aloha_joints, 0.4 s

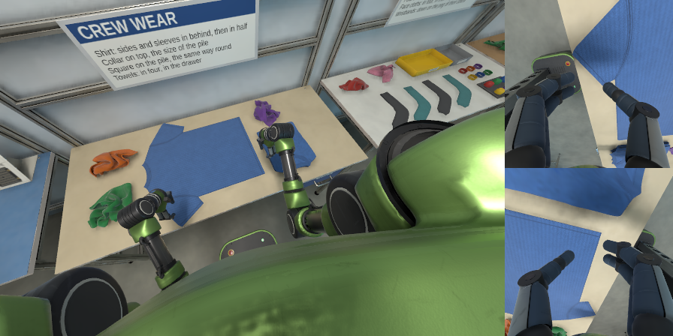R joints 9 1 110 19 -75 153, 516 -251 985, 1 0 -100, -94 -34 -1, 42, tips 0 -30 146, 12 29 147, -12 29 147. L joints 13 -20 130 18 -74 152, 383 259 984, 0 0 -100, 96 -26 0, 41, tips 0 30 146, 12 -29 147, -12 -29 147. Torso joints 750. Base. Head -20 63. Camera 86 -18 1736, 43 -16 -89, -34 -94 0
[0.227, -0.347, 2.264, 0.321, -1.295, 2.659, 0.33, 0.000, 0.030, 0.146, 0.012, -0.029, 0.147, -0.012, -0.029, 0.147, 0.154, 0.013, 1.928, 0.327, -1.315, 2.665, 0.33, 0.000, -0.030, 0.146, 0.012, 0.029, 0.147, -0.012, 0.029, 0.147, 0.750, 0.000, 0.000, 0.000, -0.352, 1.100]

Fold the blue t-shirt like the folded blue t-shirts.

[0.219, -0.342, 2.259, 0.315, -1.295, 2.666, 0.33, 0.000, 0.030, 0.146, 0.012, -0.029, 0.147, -0.012, -0.029, 0.147, 0.156, 0.018, 1.919, 0.330, -1.314, 2.662, 0.33, 0.000, -0.030, 0.146, 0.012, 0.029, 0.146, -0.012, 0.029, 0.146, 0.750, -0.026, 0.011, 0.016, -0.350, 1.100]
